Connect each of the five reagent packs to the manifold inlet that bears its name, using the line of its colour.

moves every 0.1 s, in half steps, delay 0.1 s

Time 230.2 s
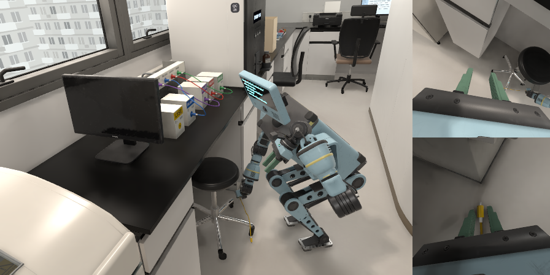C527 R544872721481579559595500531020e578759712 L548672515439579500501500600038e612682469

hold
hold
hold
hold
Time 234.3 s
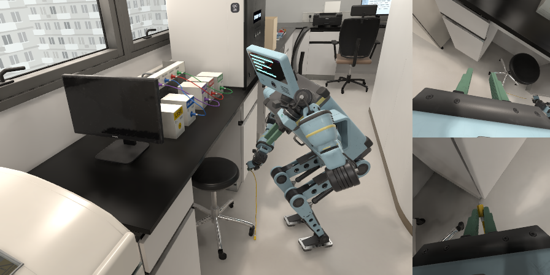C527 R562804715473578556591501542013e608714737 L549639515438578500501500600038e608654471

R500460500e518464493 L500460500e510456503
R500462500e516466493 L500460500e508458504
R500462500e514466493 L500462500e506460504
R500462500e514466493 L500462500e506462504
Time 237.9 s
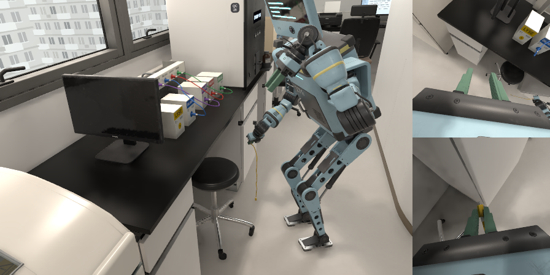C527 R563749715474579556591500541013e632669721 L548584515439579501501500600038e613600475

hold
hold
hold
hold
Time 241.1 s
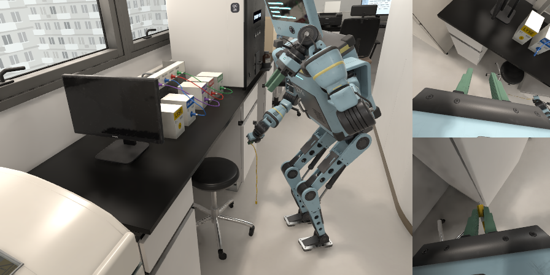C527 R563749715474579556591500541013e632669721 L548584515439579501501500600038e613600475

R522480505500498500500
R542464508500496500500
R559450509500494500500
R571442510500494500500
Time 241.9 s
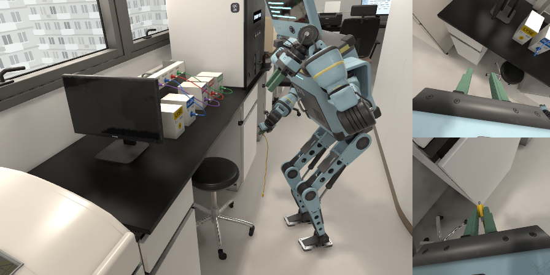C527 R583731718471579554588500547013e648652734 L548584515439579501501500600038e613600475

R528476505500498500500
R512490503
hold
R500500500
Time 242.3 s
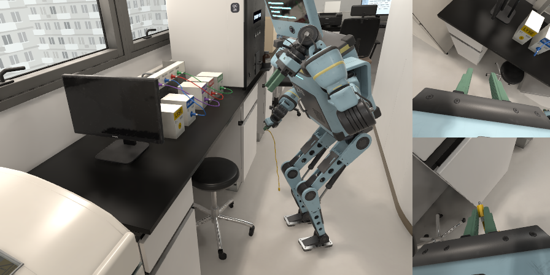C527 R590725719470579553587500549013e653645738 L548584515439579501501500600038e613600475

hold
hold
hold
hold
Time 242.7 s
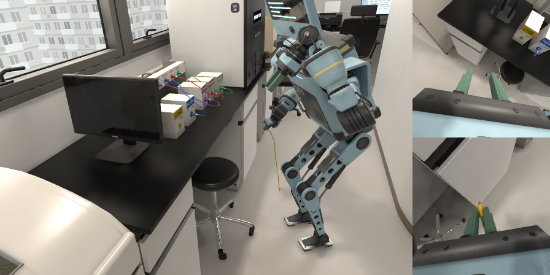C527 R590725719470579553587500549013e653645738 L548584515439579501501500600038e613600475

B501502500
B502505500
B502507499
B503509499
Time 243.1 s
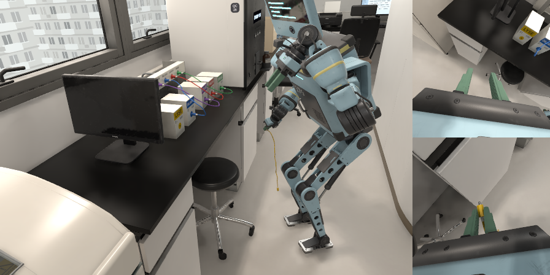C527 R590725718470579553587500549013e653645737 L548584514439579500501500600038e612600474

B504511499
B505513499
B506515498
B507518498
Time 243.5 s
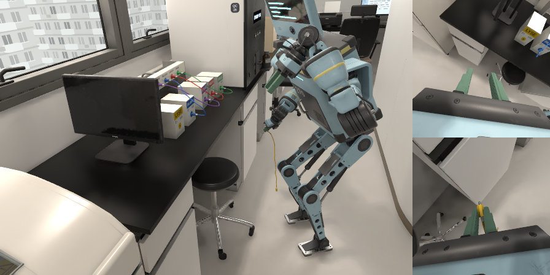C527 R589725713470579553587500549013e652645732 L547584509439579501501500600038e611600470

B507520498
B507521498
B508523498
B509525497
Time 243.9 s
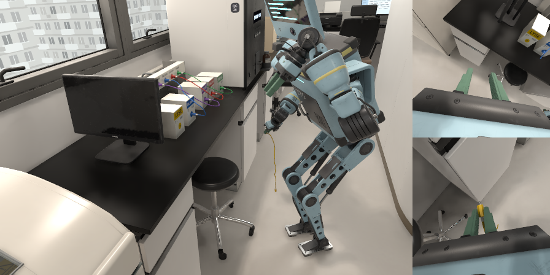C527 R588725705470579554588500548013e651645723 L544584501439579501502500600038e608600461

B510527497
B511529497
B511530497
B512531497
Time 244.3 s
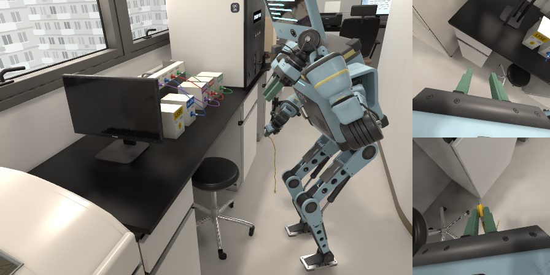C527 R587725693471579554588500547013e650645711 L541584489439579502503500600038e605600449

B512533497
B513534497
B513535496
B513537496
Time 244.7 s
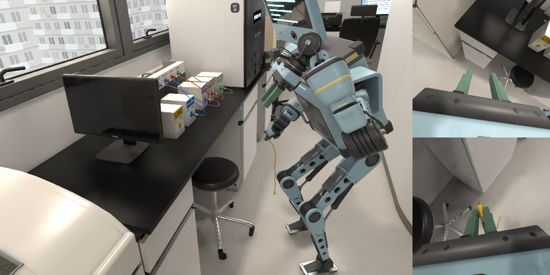C527 R585725680471579554588500547013e648645696 L537584477439579502504500600038e600600434

B513538496
B514538496
B514538496
B515539496
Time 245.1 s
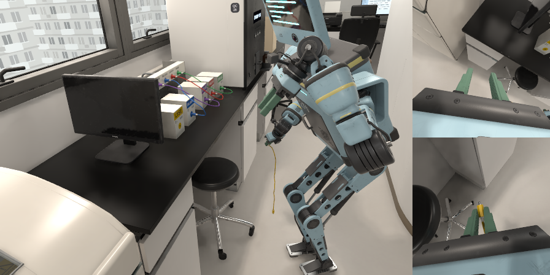C527 R583725664472579555589500546013e646645678 L533584461439579503505500600038e595600418

B515539496
B515540496
B514540496
B514540496
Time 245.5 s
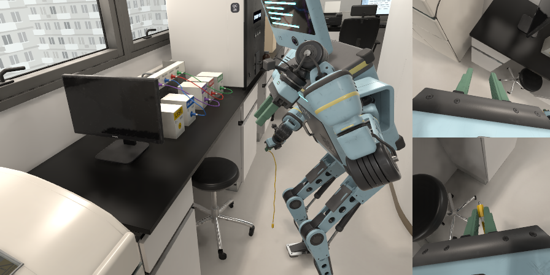C527 R579725645473579555590500544013e643645660 L526584443439579504506500600038e589600400

B515540496
B515540496
B514539496
B514538496
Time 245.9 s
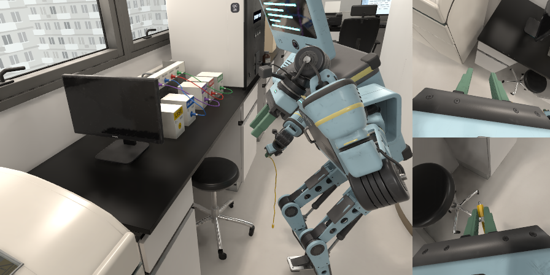C527 R576725627473579555590500543013e640645642 L521584426439579504507500600038e582600382

B514538497
B514538497
B513536496
B513535496
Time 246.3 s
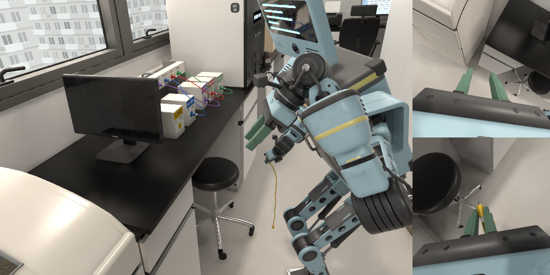C527 R572725610474579556591500542013e637645624 L515584409439579505508500600038e577600365

B513534496
L500500500 B512533497
B512532497
B511531497
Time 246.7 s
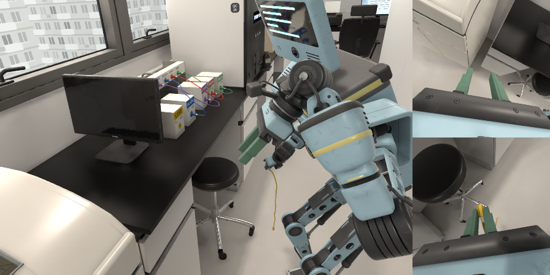C527 R570725597474579556591500541013e634645608 L511584397439579506510500600038e571600350

B510529497
B510527497
B510526497
B509524498
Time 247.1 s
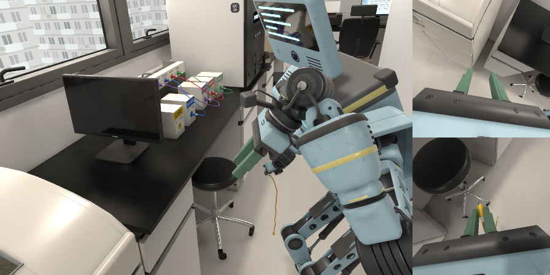C527 R567725582475579556592500540013e631645595 L506584383439579506511500599038e566600337

B508522498
B507520498
B506517498
B506515499
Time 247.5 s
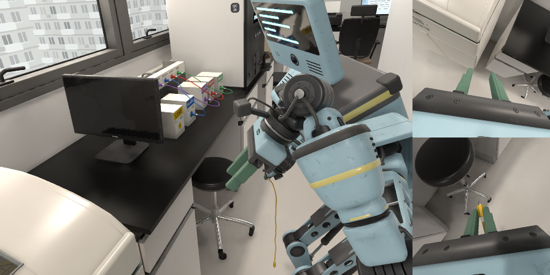C527 R565725572475579556592500540013e629645585 L502584373439579507511500599038e562600328

B505514499
B504512499
B503509499
B503507499
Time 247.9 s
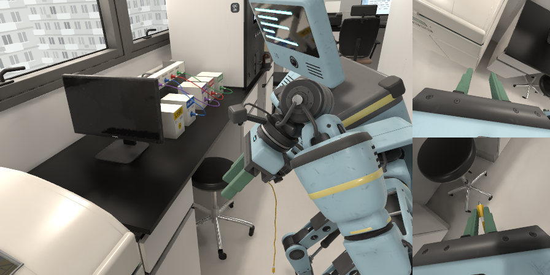C527 R563725566476579556592500539013e628645578 L500584367439579507512500599038e560600321

B502505499
hold
hold
hold
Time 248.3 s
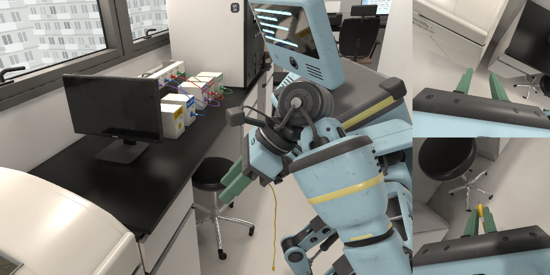C527 R563725564476579556592500539013e627645576 L499584365439579507512500599038e558600319

hold
hold
hold
hold
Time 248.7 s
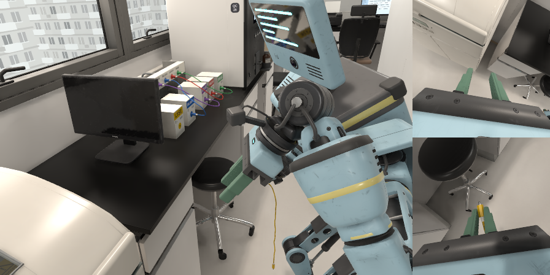C527 R563725564476579556592500539013e627645576 L499584365439579507512500599038e559600319

hold
hold
hold
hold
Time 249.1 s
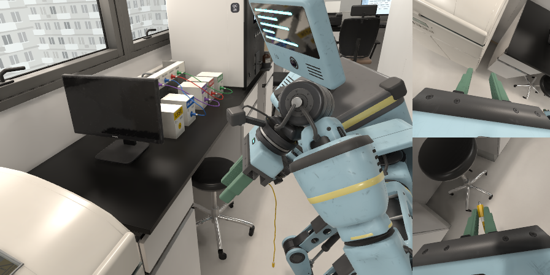C527 R563725564476579556592500539013e627645576 L499584365439579507512500599038e559600319

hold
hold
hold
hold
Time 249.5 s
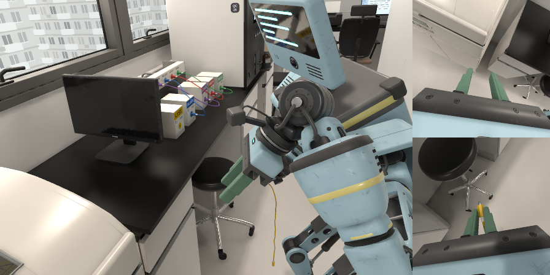C527 R563725564476579556592500539013e627645576 L499584365439579507512500599038e559600319

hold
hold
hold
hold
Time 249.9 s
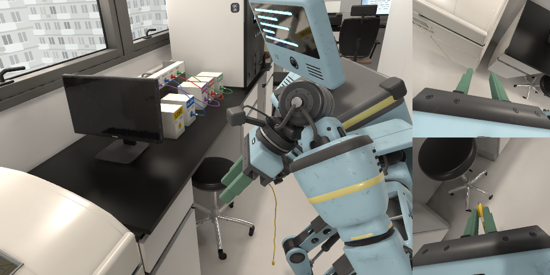C527 R563725564476579556592500539013e627645576 L499584365439579507512500599038e559600319

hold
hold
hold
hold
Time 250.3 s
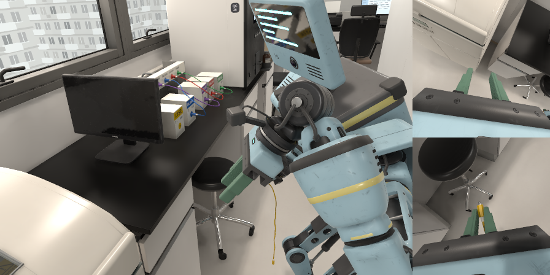C527 R563725564476579556592500539013e627645576 L499584365439579507512500599038e559600319

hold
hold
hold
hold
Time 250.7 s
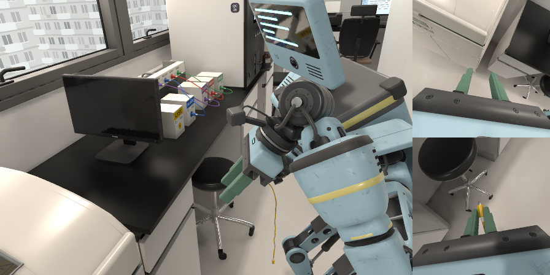C527 R563725564476579556592500539013e627645576 L499584365439579507512500599038e559600319

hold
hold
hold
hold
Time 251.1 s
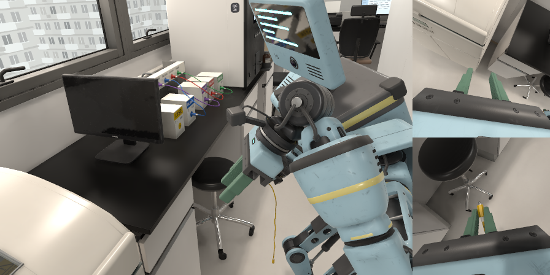C527 R563725564476579556592500539013e627645576 L499584365439579507512500599038e559600319

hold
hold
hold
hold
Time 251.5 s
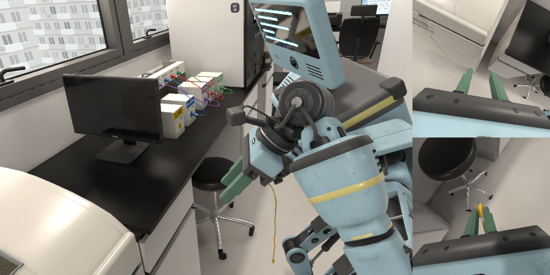C527 R563725564476579556592500539013e627645576 L499584365439579507512500599038e559600319

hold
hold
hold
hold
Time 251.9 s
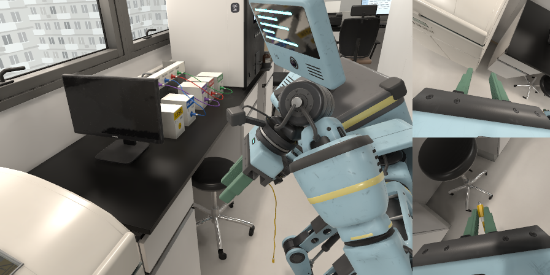C527 R563725564476579556592500539013e627645576 L499584365439579507512500599038e559600319

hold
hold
R488496493500496500500
R473494483500490500500
